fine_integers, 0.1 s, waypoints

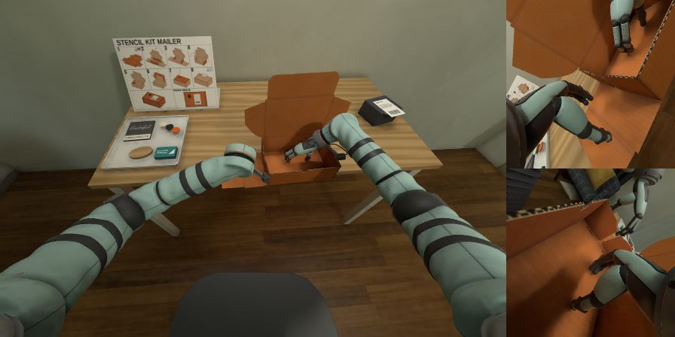R 575 -173 795, 19 3 -98, -11 99 1, 60, tips 11 2 104, 15 75 105, 4 75 105. L 517 20 835, 12 11 -99, -97 22 -9, 63, tips 13 -1 105, 18 -76 106, 4 -77 105. Base. Head 0 46. Camera 143 2 1337, 58 0 -81, 0 -100 0
57543,-17278,79459,-1557,29410,276,6017,1138,196,10450,1514,7477,10489,357,7469,10520,51685,2000,83533,-18661,23285,156,6295,1266,-91,10482,1808,-7637,10563,363,-7655,10542,0,0,0,-9,8025

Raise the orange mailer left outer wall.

57566,-17620,77704,-1515,29351,-10,4517,1238,796,10450,1807,7222,10592,356,7347,10522,48563,3322,83360,-14695,23932,2090,5953,1266,9,10482,1808,-7737,10563,363,-7555,10542,-13,-2,5,11,7992
